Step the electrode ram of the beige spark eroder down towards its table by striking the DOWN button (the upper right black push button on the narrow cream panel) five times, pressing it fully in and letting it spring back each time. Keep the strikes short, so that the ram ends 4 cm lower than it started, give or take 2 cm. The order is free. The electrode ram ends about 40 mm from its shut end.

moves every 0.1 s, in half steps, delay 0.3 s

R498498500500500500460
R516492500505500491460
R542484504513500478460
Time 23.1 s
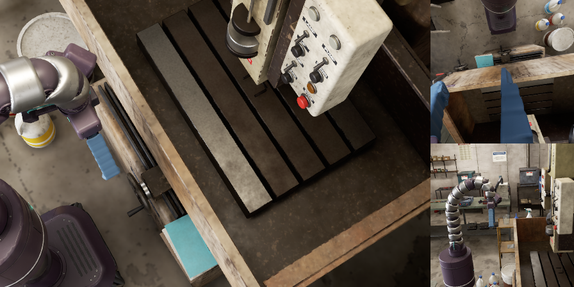C571 R441843369499600500447500585116e392768342

R568472506519500468460
R586466506521500467460
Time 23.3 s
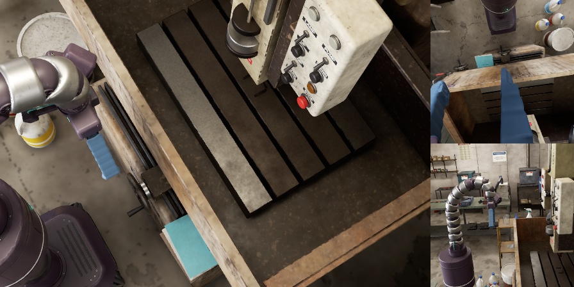C571 R441843369500600500447500585109e392768342

R598462508521500465460
R602460509522500463460
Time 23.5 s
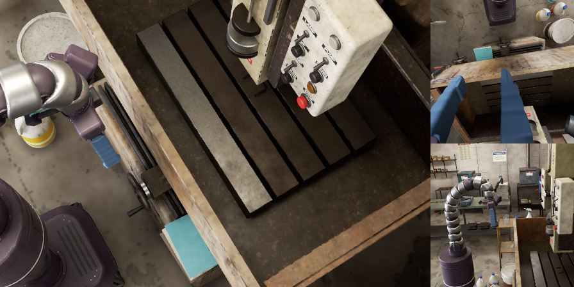C571 R447841370509599506447500585071e390768339

R602458511522500463473
R600460508522500463500
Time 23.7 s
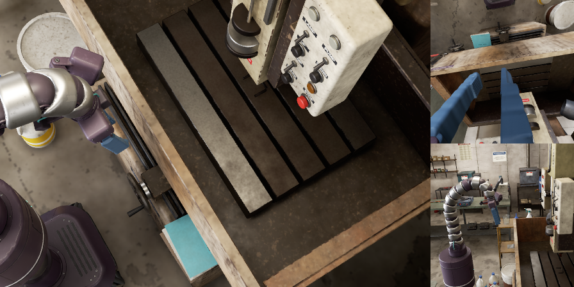C571 R457838371520597513447499585037e390768335

R600460508522500463500
R598458508522500463500
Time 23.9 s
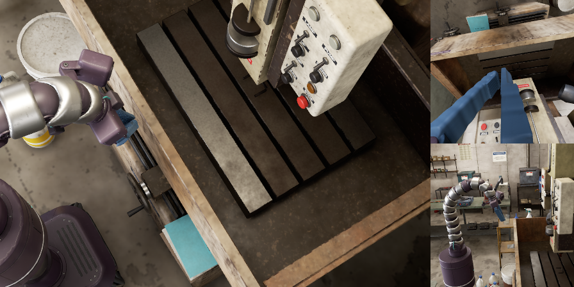C571 R469834372531593521447499585000e392769332

R600456508522500461500
R598456510522502461500
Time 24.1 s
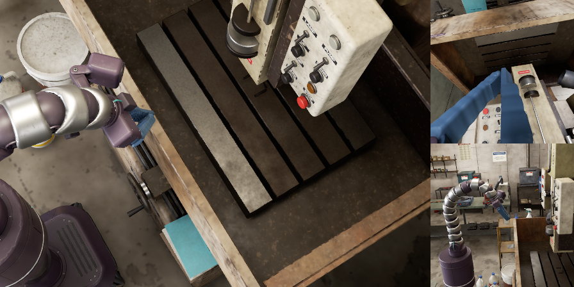C571 R480830374542587528447499584000e394770329

R598454510522502461500
R598454508522500461500
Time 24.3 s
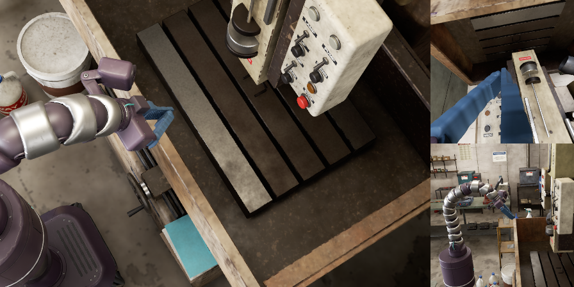C571 R491826375551579534446499584000e396772326

R598454508522500461500
R598454508522502461500
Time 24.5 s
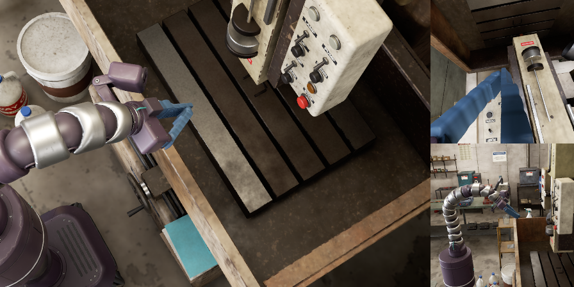C571 R502822376561569539446499584000e399774323

R596456508524502461500
R596456510524500463500
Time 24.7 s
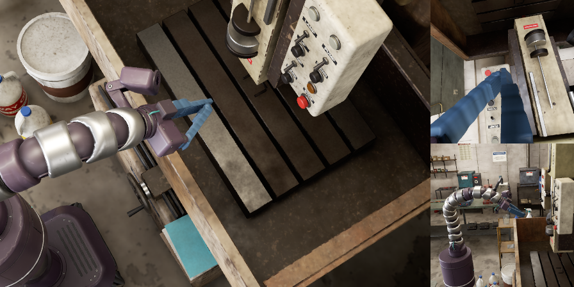C571 R513818377568558545446499584000e404777320

R594454508522500461500
R586454504522502461500
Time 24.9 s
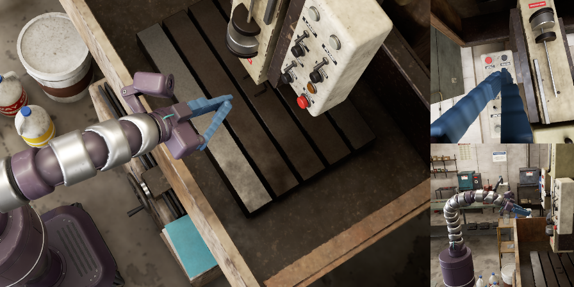C571 R524814378575546548446500584000e409781318

R570460504524504461500
R550468503521504465500
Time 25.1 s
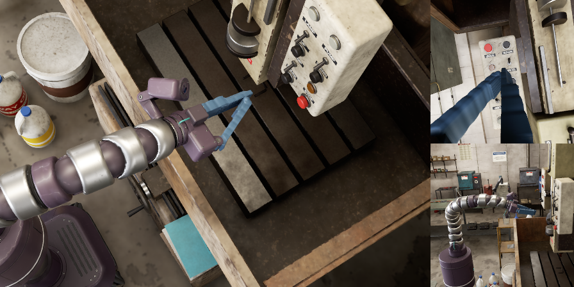C571 R535810380578533553445499583000e416787316

R534476501516504470500
R516490500511504483500
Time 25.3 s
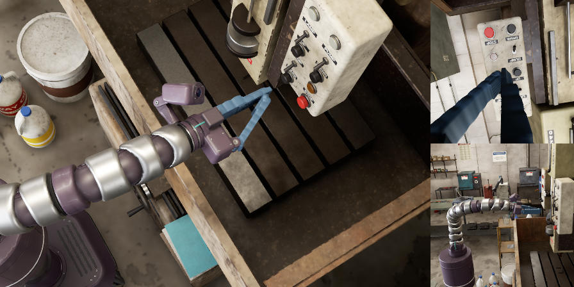C571 R544805380582519555444499583000e423794315

hold
R495498503
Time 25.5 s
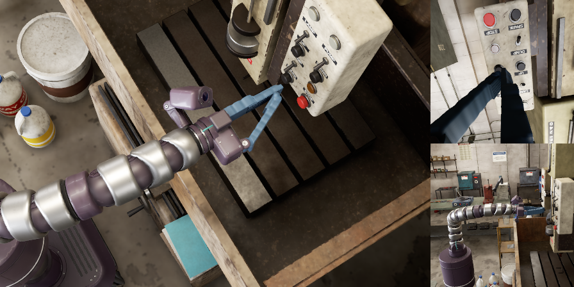C571 R549803380583506555445500583000e428803314

hold
hold
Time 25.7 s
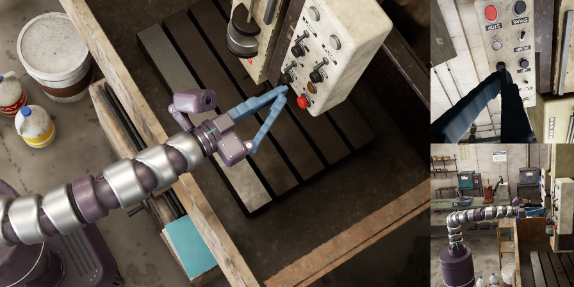C571 R551802380584501554446500584000e431808313

R496496501
R498496502
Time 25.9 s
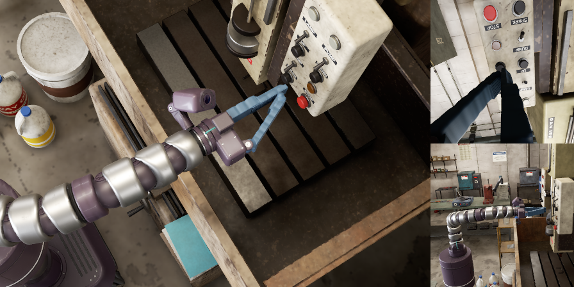C571 R551802380584500554446500584000e431809313

R517494507
R539490512500502498500
R546490517500504498500
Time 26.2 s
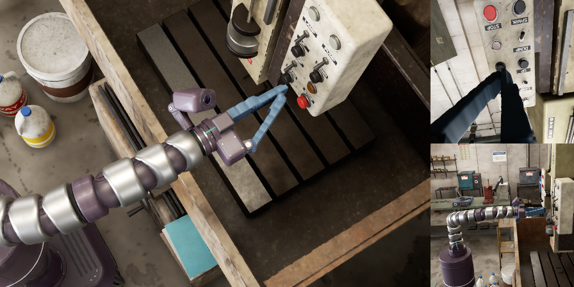C571 R551802380584500554446500584000e431809313

R540486514500506498500
R531488513
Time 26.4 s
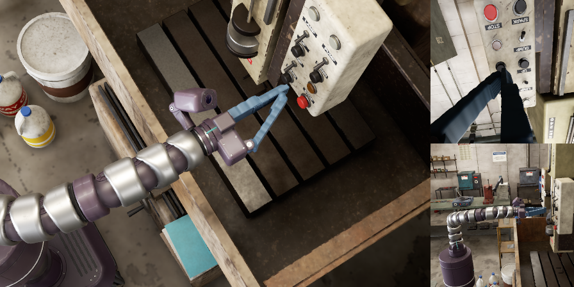C571 R552802381584500555445500584000e432810315

R524490514
R518494513498506500500e512484526
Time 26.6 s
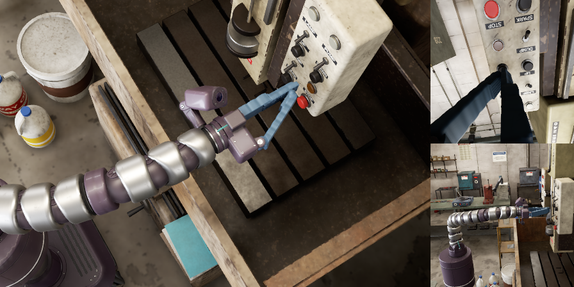C571 R558802383584500555445500584000e436812321

R514496512e513482508
R513508510e515490508
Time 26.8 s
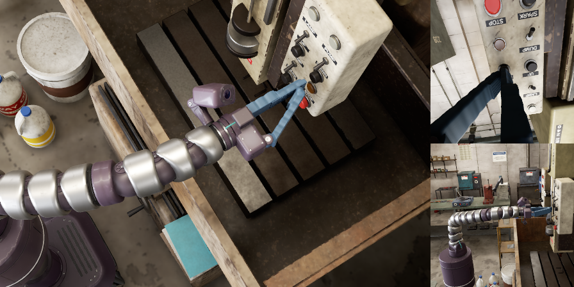C571 R561801384584499555445500584000e438812328

R510504512
R505492507
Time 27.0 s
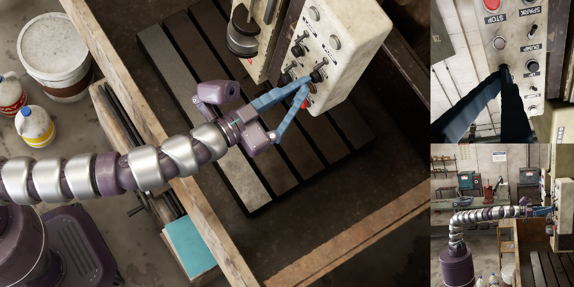C571 R563799385585499553447501585000e439811333

R505494505
R496494497
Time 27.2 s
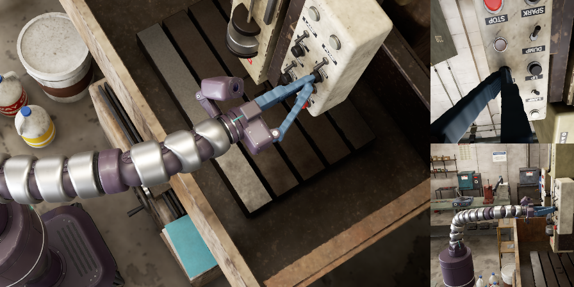C571 R565801386585500553447501585000e441810334

R482494487e487486454
R483494489e489486464
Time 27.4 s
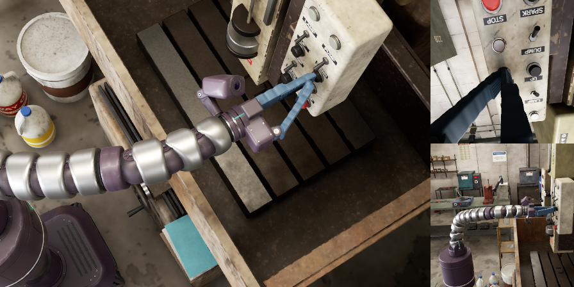C571 R566801387585500553447501585000e441810335

R496496499e504496501
R506494511500498500500e514500518
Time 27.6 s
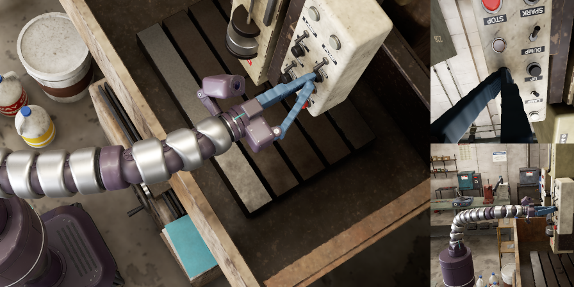C571 R566801387585500553447501585000e441810335

R509496509e514502518
R505496505
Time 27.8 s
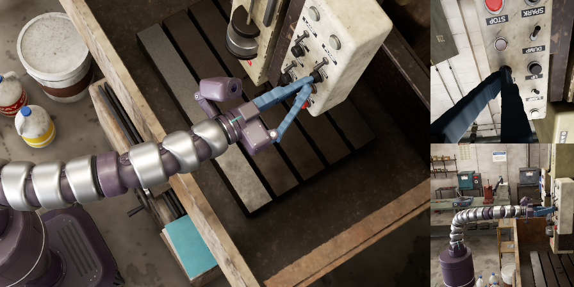C571 R564801385586500552448500586000e440809330

R505494505
R494496497
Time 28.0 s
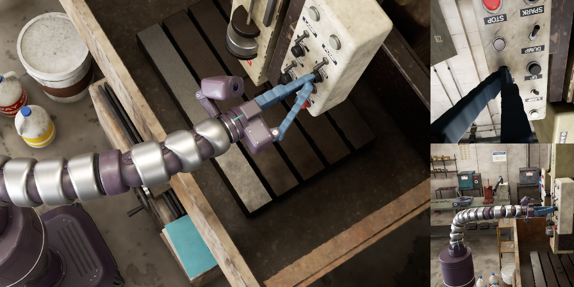C571 R565801386585500553447500585000e441809332

R481496489
R483494491
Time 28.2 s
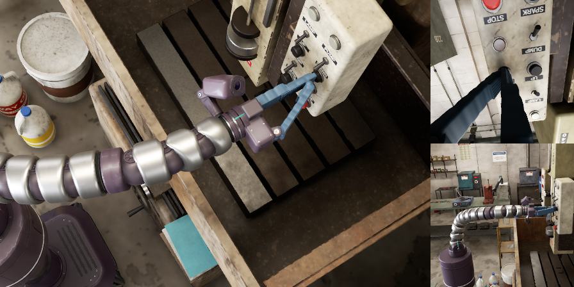C571 R566801387585500553447500585000e442809333

R496492501
R506498511
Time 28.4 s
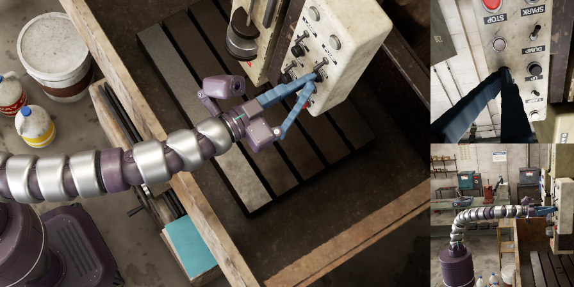C571 R566801386585500553447500585000e441809332

R508498511
R505494505
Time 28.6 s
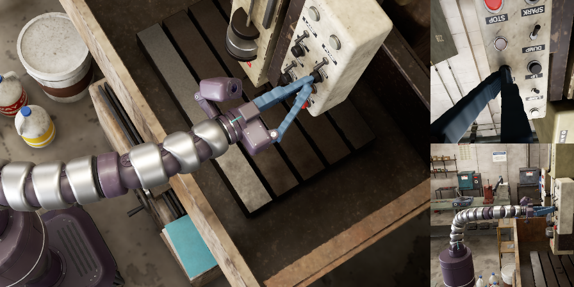C571 R564800385585499552448500585000e440808329

R505494505
R494494497
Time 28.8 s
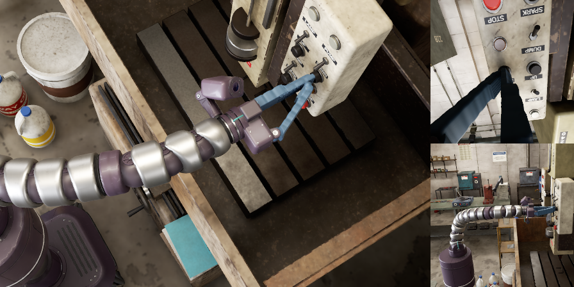C571 R565801386585500553447500585000e441808332

R481494489
R483494491
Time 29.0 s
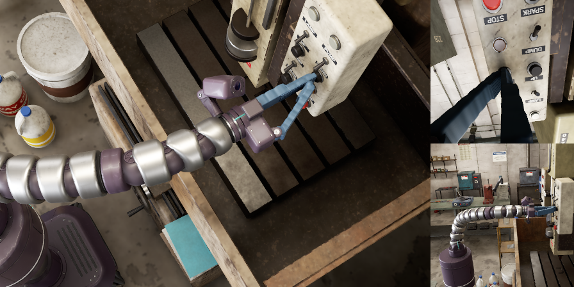C571 R566801387585500553447500585000e442809333

R496494499
R506500511
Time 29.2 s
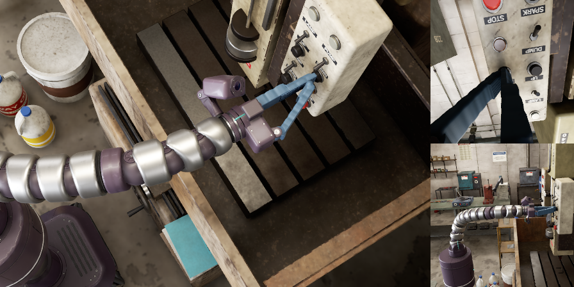C571 R566801386585500553447500585000e441809332

R508498511
R505494507
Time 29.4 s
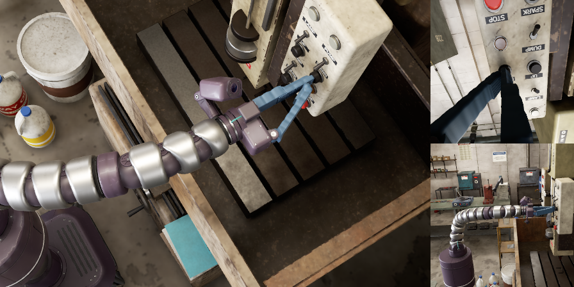C571 R564800385585499552448500585000e440808329

R505494507
R494494499
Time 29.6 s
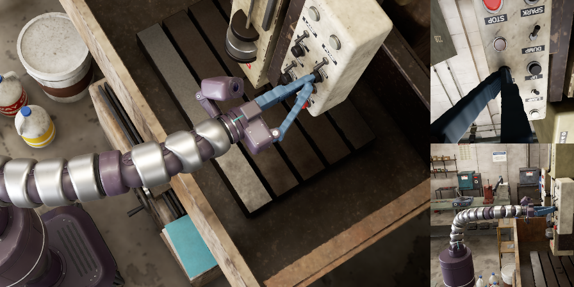C571 R565801386585500553447500585000e441809332

R479494489
R483494491
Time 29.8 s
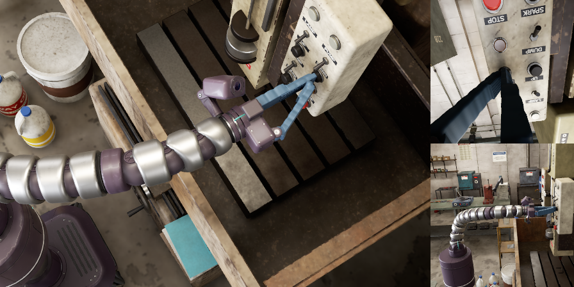C571 R566801387585500553447500585000e442809333

R496492499
R508498511
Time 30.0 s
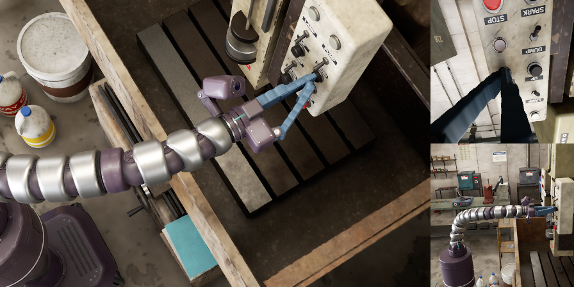C571 R566801386585500553447500585000e441809333

R509498509
R505494507
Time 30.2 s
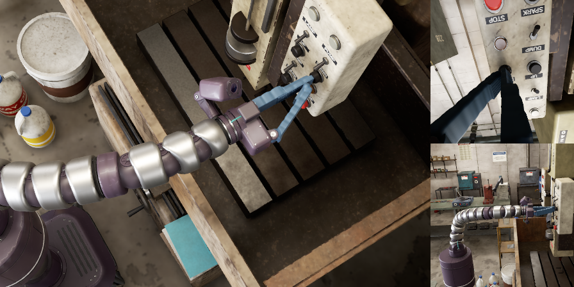C571 R564801385585499552448500585000e440808329

R505494505
R494494497
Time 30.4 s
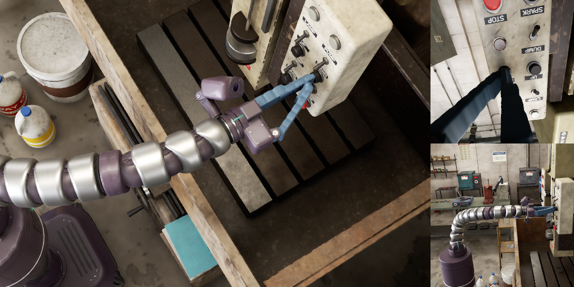C571 R565801386585500553447500585000e441809332

R479494489
R477494489
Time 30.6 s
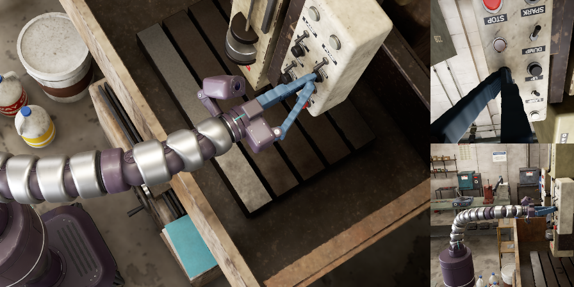C571 R566801387585500553447500585000e442809333

hold
hold
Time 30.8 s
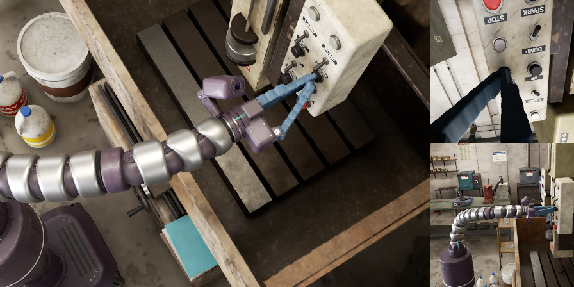C571 R566801386585500553447500585000e441809333

hold
hold
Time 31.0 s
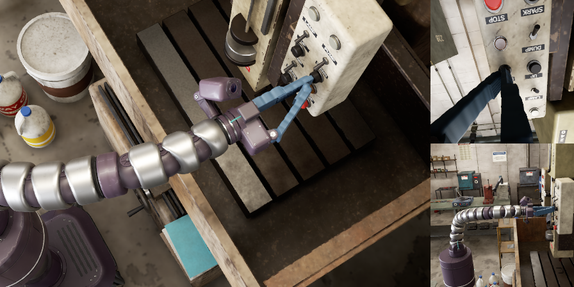C571 R564800385585499552448500585000e439808329

R494496499
R492496499
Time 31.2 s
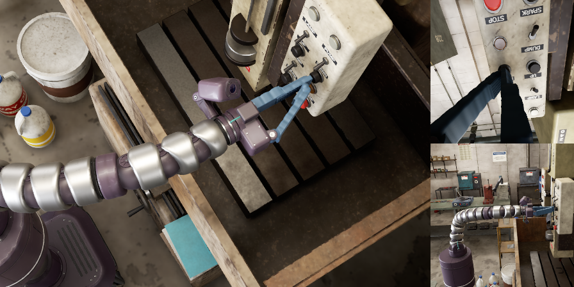C571 R564801385585500552448500585000e439808329

R490494501
R490492501
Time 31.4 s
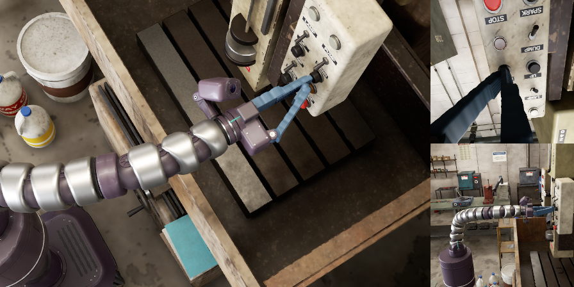C571 R564801385585500553447500585000e439808329

hold
hold
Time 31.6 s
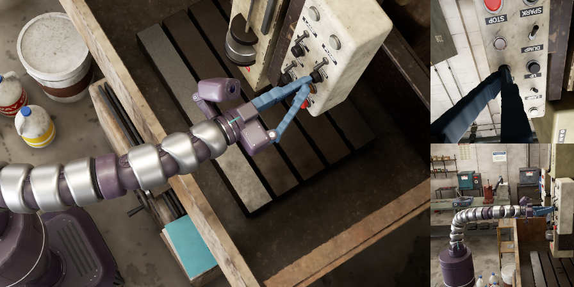C571 R563801385585500552448500585000e439808328

R492494497500500500540
R472496486500500500540
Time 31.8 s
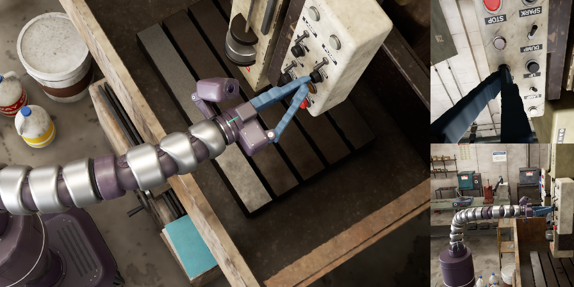C571 R563801385585500552448500585000e439807327

R446496470500500500540
R423494457500498500540
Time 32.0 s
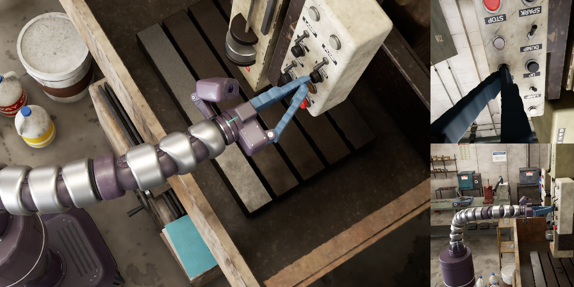C571 R563800385585500552448500585000e439807327

R412496451500498500540
R414496453498496502540
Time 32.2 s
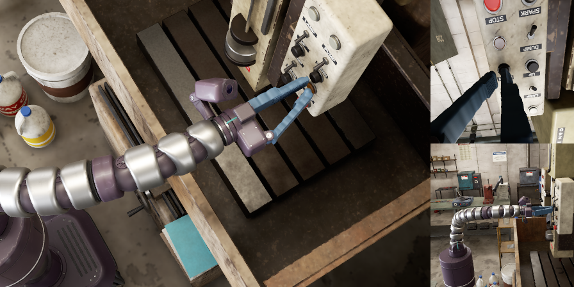C571 R561801384585500552448500585020e437806324

R420494456498494502540
R432498464498494502524
